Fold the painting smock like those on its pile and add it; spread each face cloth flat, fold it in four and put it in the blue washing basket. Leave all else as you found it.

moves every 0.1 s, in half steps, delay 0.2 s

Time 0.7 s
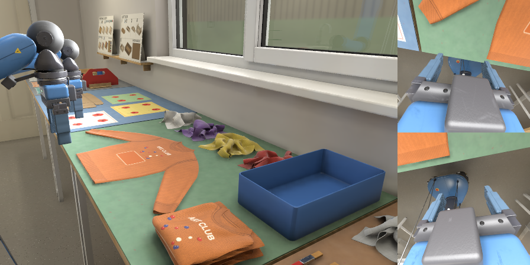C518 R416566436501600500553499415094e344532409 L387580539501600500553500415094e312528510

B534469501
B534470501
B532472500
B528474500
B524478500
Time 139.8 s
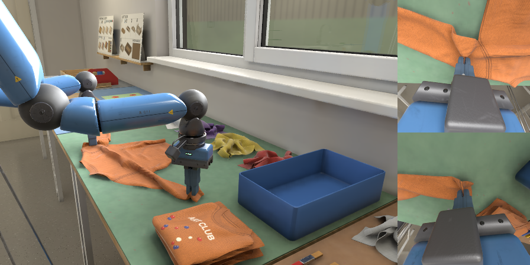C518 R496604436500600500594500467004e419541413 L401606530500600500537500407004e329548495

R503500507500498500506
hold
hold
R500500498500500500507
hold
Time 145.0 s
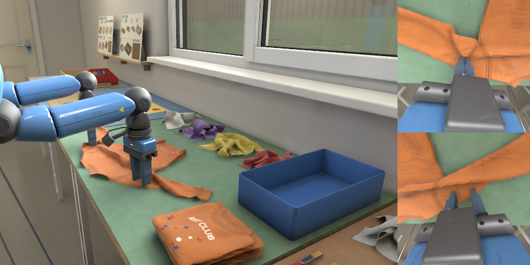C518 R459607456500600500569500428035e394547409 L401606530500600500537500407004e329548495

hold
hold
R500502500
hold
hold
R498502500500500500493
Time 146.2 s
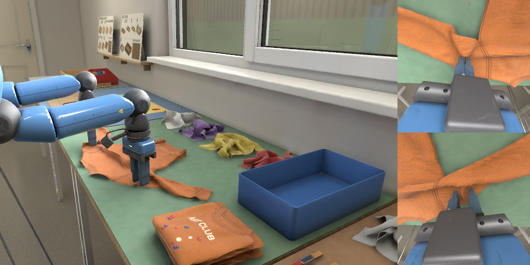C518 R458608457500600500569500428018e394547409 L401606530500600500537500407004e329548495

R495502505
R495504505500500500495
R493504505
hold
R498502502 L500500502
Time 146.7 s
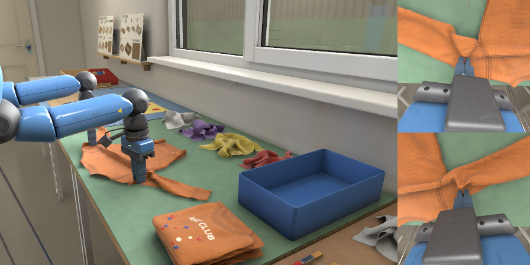C518 R457608458500600500569500428004e393547409 L401606530500600500537500407004e329548495

hold
L500500500
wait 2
R498500500
R498496500
R500494500
R500494500
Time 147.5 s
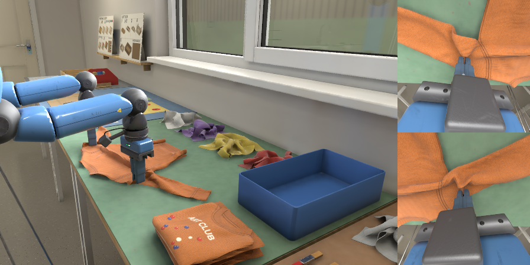C518 R456608459500600500569500428004e393547409 L401606530500600500537500407004e329548495

R498496498
R497498495500502500500 L498500498
R493498493
R489498492500502500500 L497498495
R487500490500504500500 L497498493500498502500
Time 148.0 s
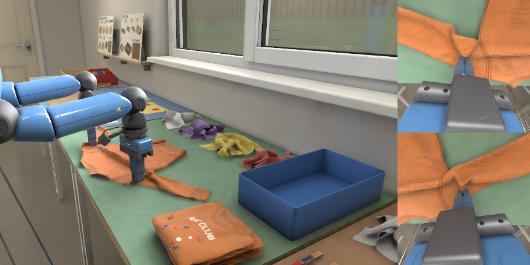C518 R456607458500600500569500428004e393547409 L401606530500600500537500407004e329548495

R486500486 L497500493
R486498486500504500500 L497500495500498500500
R484498485500504502500 L497498493
R484500485500504500500 L497498493498498500500
R486500486500504500500 L497498493498496500500
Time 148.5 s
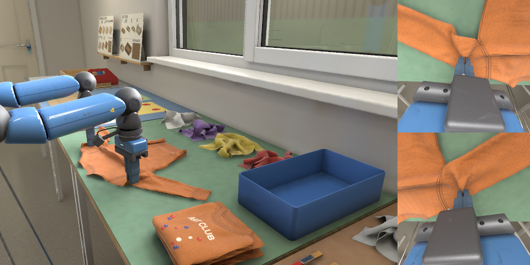C518 R452606455500600500567500426004e389548406 L400606529499600500538500407004e328548494

R486500488500504500500 L497500495
R489498490 L499500496
R493500493500502500500 L499500496
R495500495
hold
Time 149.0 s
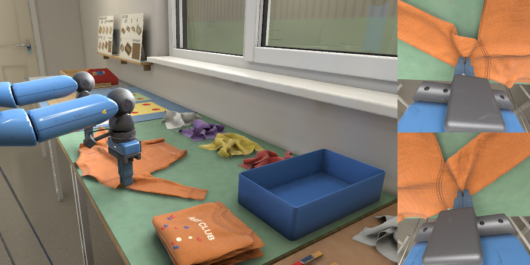C518 R448606452500600500564500424004e385548403 L400606527500600499540500408004e327548494

hold
hold
R500496502
R497492504500502500500
R495486507
R495480509502502498500
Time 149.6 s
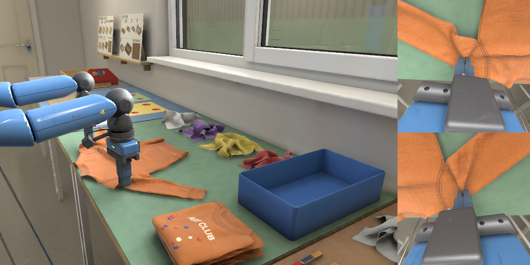C518 R448606451500600500564500423004e384548402 L399606527500600499540500408004e327548494

R492474513503504496500
R490472515
R491472517502504498500
R491472517502504498500
R489472519503504496500
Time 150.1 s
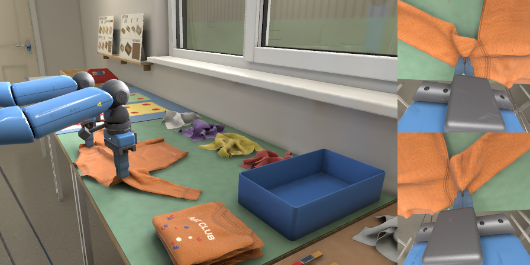C518 R446600454502600501562500422004e384548402 L399606527500600499540500408004e327548494

R489474519503504496500
R487478516501504496500
R489480519501502496500
R487482520501502496500
R486480522501504494500 L500498500500498500500
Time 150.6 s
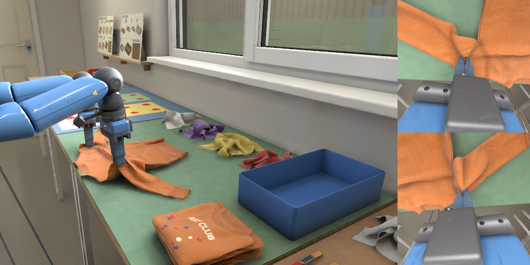C518 R443593459505600503559499419004e384548402 L399606527500600499540500408004e327548494

R486480522501504494500
R484480522501502494500
R484482524499502494500
R484486526499504494500
R484492524499504494500
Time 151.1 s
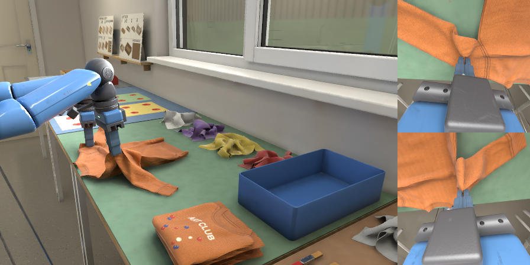C518 R439588465510599503557497418004e385548402 L399606527500600499540500408004e327548494

R484496524499502496500
R484498524496502497500
R484500524496504497500
R484504526496504497500
R484506526496502497500
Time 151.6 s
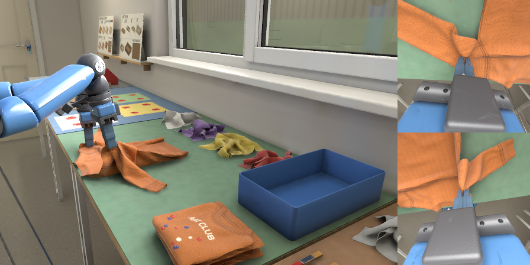C518 R435586472515599501554492417004e386548405 L399606527500600499540500408004e327548494

R484508524495502495500
R484508524495504495500
R484510522496502497500
R485510518496502499500
R487512516496502499500
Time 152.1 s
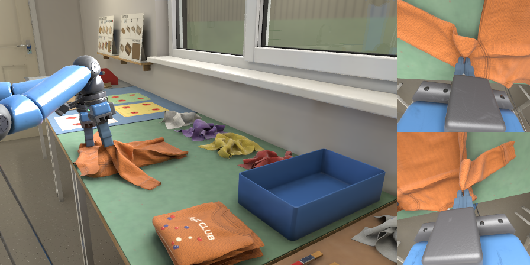C518 R430587479519598496551486415004e388548410 L399606527500600499540500408004e327548494

R489516517496500499500
R489520517
R490522515496500501500
R490526513495502503500
R490528515495500503500
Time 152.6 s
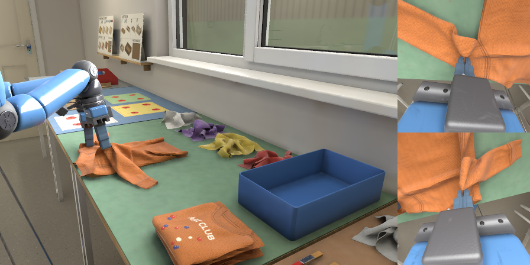C518 R427592484520598492551483416004e389547414 L399606527500600499540500408004e327548494

R490526513495500503500
R492524511495502503500
R495522509495500503500
R495518507497500504500
R495514505
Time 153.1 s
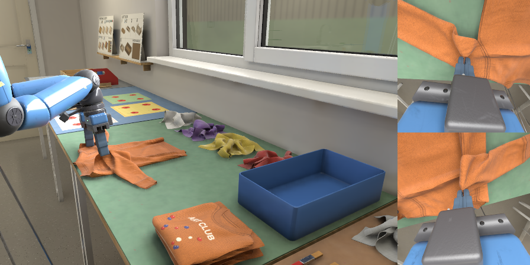C518 R424599487517598487550480416004e390546419 L399606527500600499540500408004e327548494

R497508504
R498502502498500500500
hold
R500500500
hold
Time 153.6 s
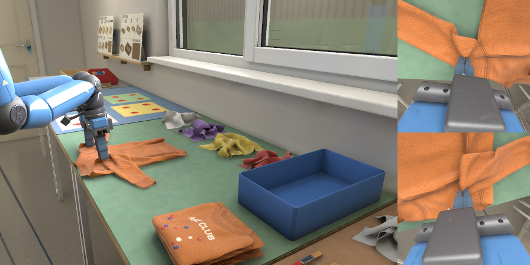C518 R423603489515598485551480416004e391546421 L399606527500600499540500408004e327548494

hold
hold
R500500500500500500510
R500500500500500500506
hold
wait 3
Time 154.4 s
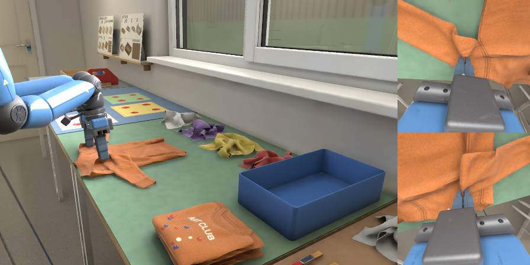C518 R423603489515598485551479416009e391546421 L399606527500600499540500408004e327548494

R500500500500500500510
hold
hold
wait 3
R498500500500500500509
R498502500
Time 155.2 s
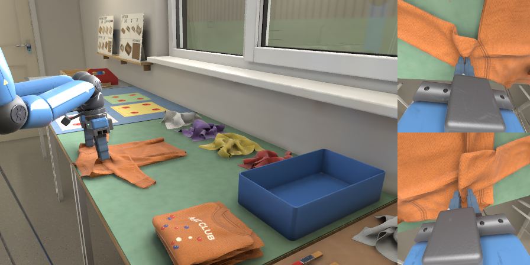C518 R423603489515598485551479416019e391546421 L399606527500600499540500408004e327548494

R500502500
hold
hold
hold
R500494500502500500500
R500484500506498501500
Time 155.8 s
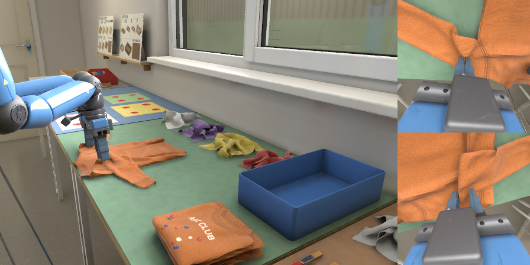C518 R423603489515598485551479416028e391546421 L399606527500600499540500408004e327548494

R500474498510498502500
R502464498512496502500
R504464499512496502500
R504470499512496502500
R507482497510494502500
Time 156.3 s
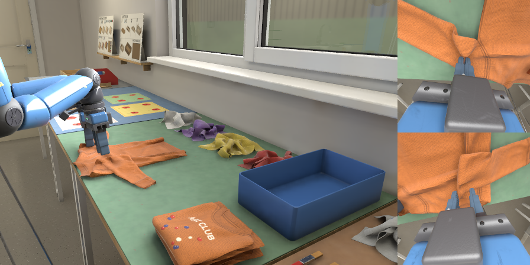C518 R424597489514599493553487416028e390547418 L399606527500600499540500408004e327548494

R511492492506496503500
R518498487501496504503 L500498498
R525502480501494504500 L503494496
R533502471501494504500 L503490494502500498500
R540500464501494504500 L505482493502498498500
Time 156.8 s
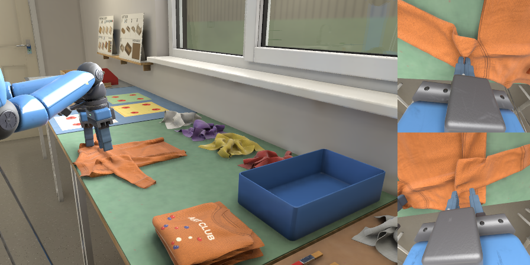C518 R426593487512599500557493418028e390547414 L399606527500600499540500408004e327548494

R544500462501494506500 L508476489500496498500
R547500459499494506500 L508474485500496498500
R547502457499494506500 L511472483503496496500
R550502455499494504500 L511472483
R548502455499496504500 L511472483503498496500
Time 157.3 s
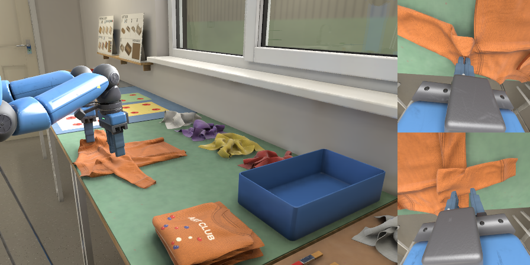C518 R439594476506600501562497422031e390547411 L401600524502600501542500409004e327548494

R545500456497496506503 L511474483503496496500
R543500460497496504500 L511476481503496496500
R540502466500496502500 L513478482
R533502471500498502504 L513480480503498496500
R526502478498498502500 L514480478505496497500
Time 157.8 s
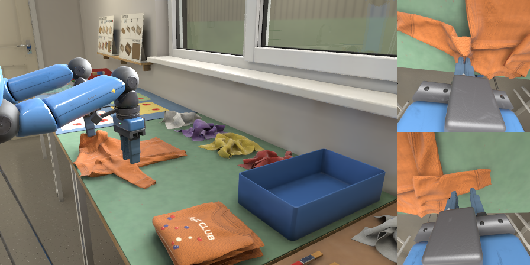C518 R451594464501600501566500425031e393547410 L405593519505600504545501411004e326548494

R519504483 L514480474505496497500
R512506486 L516480474505498497500
R510512489 L516480474507498497500
R509518491 L516484474507496497500
R509522491 L516488474504496499500
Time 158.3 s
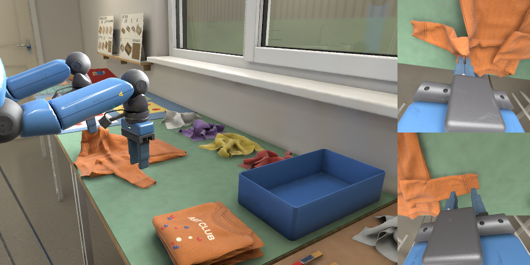C518 R457596459500600500567500426035e395547410 L409587512508599509547504412004e328548494

R507524493 L516492474504498501500
R505524495 L516496474504498501500
R505522495 L516500474504496501500
R505518495 L514502474506496503500
R503512496 L515504472506496503500
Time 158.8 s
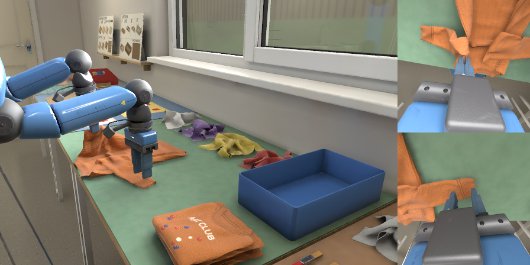C518 R460602457500600500567500426035e395547410 L413585505508599514550508414004e331548494

R500506498 L516506472504496503500
R500502500 L516510474504498503500
L514510476504498503500
L513510480504498503500
L511512481504498503500
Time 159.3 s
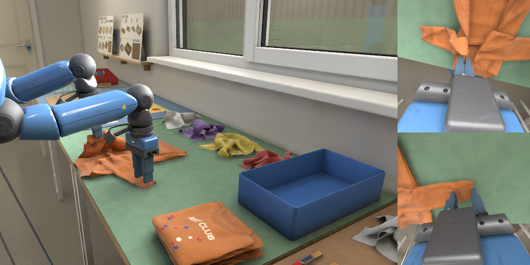C518 R460605456500600500567500425035e395547410 L417587499505598518552513416004e337548494

L511514481504500503500
L511516483502500502500
L509520483501500504500
L508524485501500504500
L510526485499498506500
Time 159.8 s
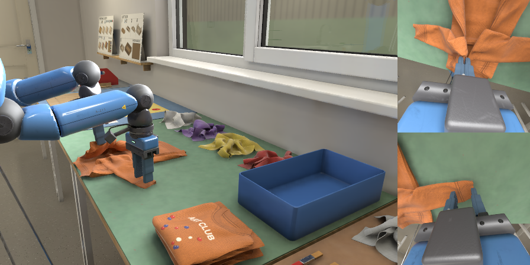C518 R460605456500600500567500425035e395547410 L421591493501598522552518417004e342547492

L508526485499498506500
L508524487499500506500
L506524489
L505520491499500504500
L505516493499498504500
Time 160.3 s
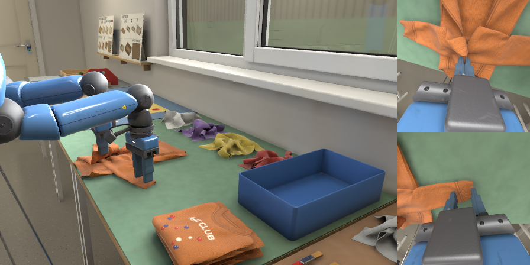C518 R460605456500600500567500425035e395547410 L423598489496598522552521417004e347546491

L503510494
L501506496498500502500
hold
hold
hold
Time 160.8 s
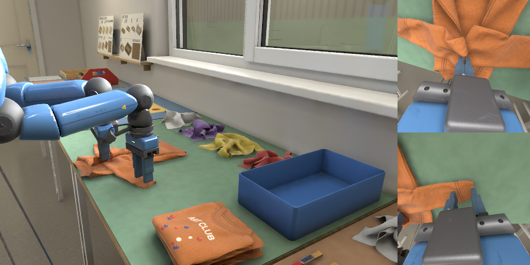C518 R460605456500600500567500425035e395547410 L424602487493598521552521417004e349545490

L500500502502500500510
L500500502502500500506
L500500500500500500500
hold
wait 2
L500500500500500500509
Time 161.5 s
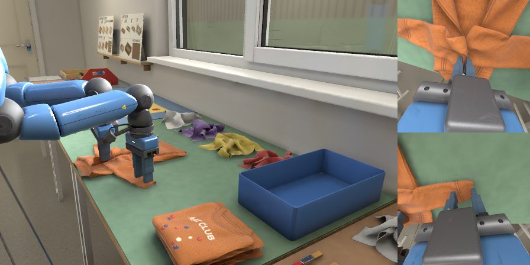C518 R460605456500600500567500425035e395547410 L424602488493598521552521417009e350545490

L500500502
L500502502500500500519
hold
hold
hold
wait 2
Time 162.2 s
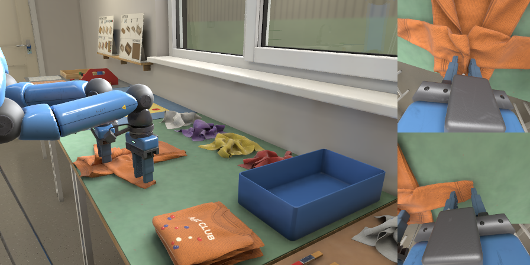C518 R460605456500600500567500425035e395547410 L424602488493598521552521417028e350545490

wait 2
L500494502498500498500
L500486502497500495500
L498476502495498491500
L499466504494498489500
L499464506494498489500
L499470506494496489500
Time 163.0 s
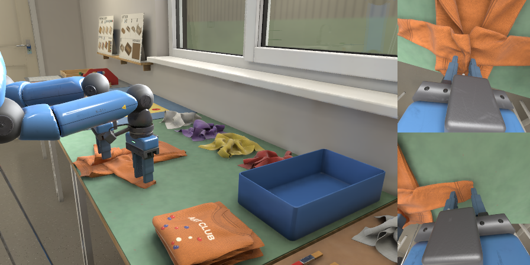C518 R460605456500600500567500425035e395547410 L424598488498598518553516417028e347546491

L502482510493496491500
L507492517495496495500
L512500528496494497500
L518502539496492497500
L523500548494490499500
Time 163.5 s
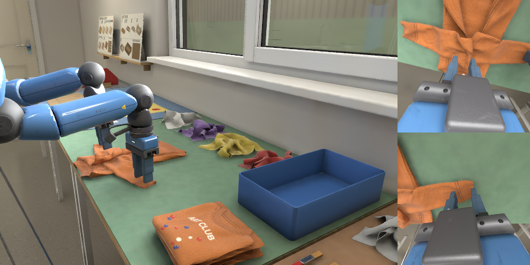C518 R460605456500600500567500425035e395547410 L425593492505599512557507418028e343547493

R500500500 L528500557494488499500
L533500564496488497500
L536500568496488497500
L537502573496486499500
L537502573496486499500
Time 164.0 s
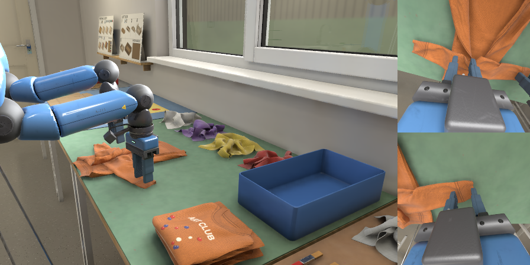C518 R460605456500600500567500425035e395547410 L433593507506600508565502424028e349545496

L538500571496486499500
L538500569498486500500
L535502562498486500500
L530502555498488500500
L525502544498490500500
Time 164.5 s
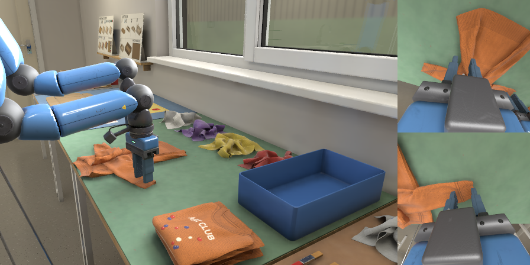C518 R460605456500600500567500425035e395547410 L443594527505600505575499434028e362541503

L523502534498490500500
L518504525500490500500
L514506516500492502500
L512510512498492502500
R500502500 L513514510498492502500
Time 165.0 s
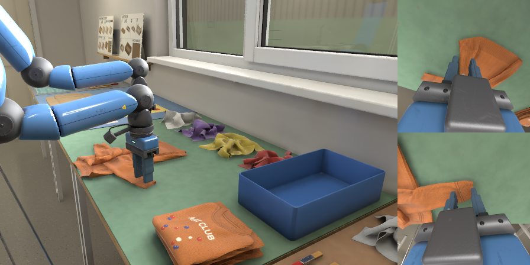C518 R460605456500600500567500425035e395547410 L449595537504600503581499442028e371536509

R500504500 L511520510500494502500
R500506500 L511520510500494502500
R500508498 L507520507497494504500
R498508498 L507518505498496502500
R498506500 L505516505500496502500
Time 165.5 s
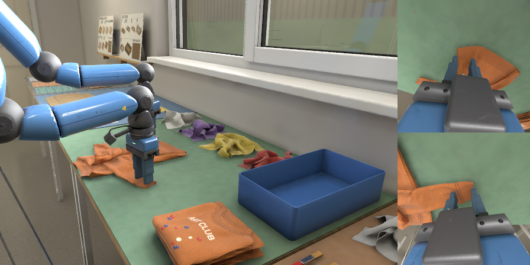C518 R460606456500600500567500425035e395547410 L453600540501600502585500447028e376532512

R500504500 L504510503
R500502500 L502506502
hold
L500498500
hold
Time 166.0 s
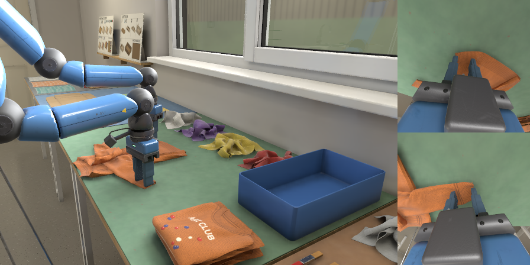C518 R460607456500600500567500425035e395547410 L454604541500600501586501449028e380529513

hold
R500500500
R500502500
hold
R500502500
R498502502500500500492
R497502504
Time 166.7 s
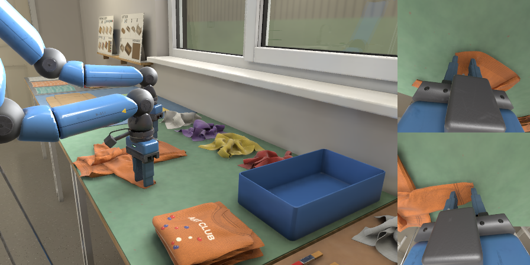C518 R460607456500600500567500425035e395547410 L454603541500600501586501449028e380529513

R495504503500500500490
R495504503
R495504505
R495504505
R493504505
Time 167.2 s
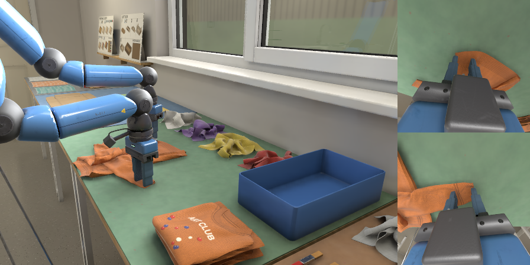C518 R460608457500600500567500425035e395547410 L454603541500600501586501449028e380529513

R493504505500500502490
R495504503500500502490
R495504503502500500490
R495504503502500500492
R496504501500500500494
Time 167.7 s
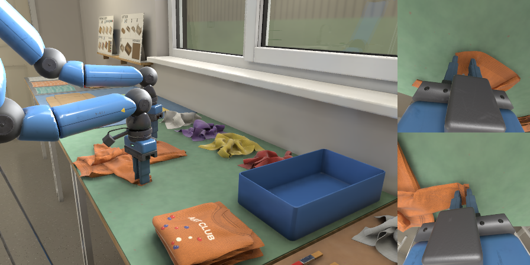C518 R458608459500600500567500425012e395547410 L454603541500600501586501449028e380529513

hold
hold
R500498500
R498496500
R500488502500498500500
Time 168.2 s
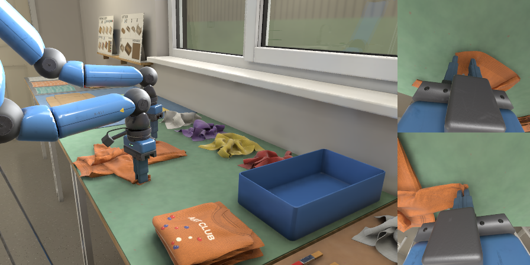C518 R458608459500600500567500425004e395547410 L454603541500600501586501449028e380529513

R499480506500496500500
R498470512502492498500
R498464516503488496500
R497460520503484494500
R499458522503480494500
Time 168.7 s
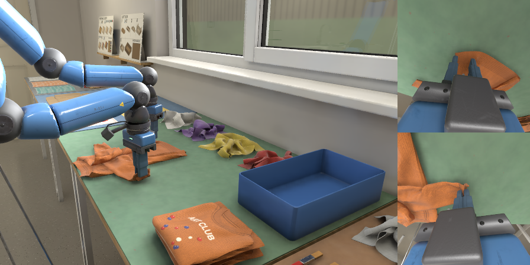C518 R458602461501600501570500429004e395547410 L454603541500600501586501449028e380529513

R498458526503480494500
R498458528501480494500
R498462528501478494500
R500468528503478494500
R497472530501478494500
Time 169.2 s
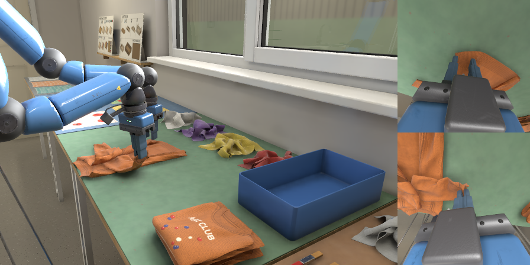C518 R457591468507600504582497443004e395547412 L454603541500600501586501449028e380529513

R495474534501478494500
R494476540501476496500
R493476543499474496500
R491478543497474493500
R493478545499472494500
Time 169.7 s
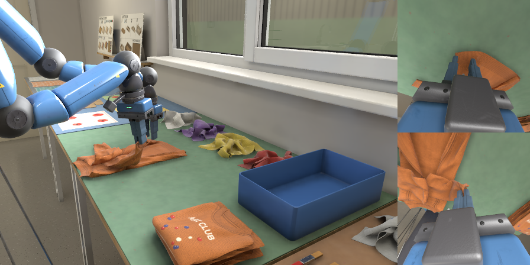C518 R456583477511599506592493463004e397546416 L454603541500600501586501449028e380529513

R495482544499470494500
R497484542499472496500
R498488538499472496500
R503492535498472498500
R508500530498472500500
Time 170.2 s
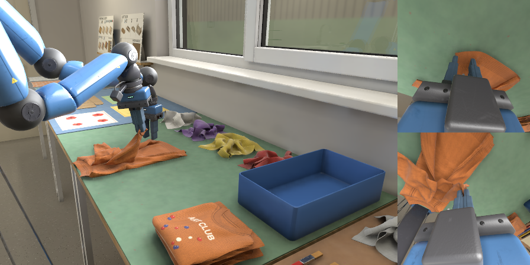C518 R455578490514599508599487489004e400544423 L454603541500600501586501449028e380529513

R514506528496470499500
R516514527496470499500
R518518527496470501500
R518522525493470503500
R519526523494472501500
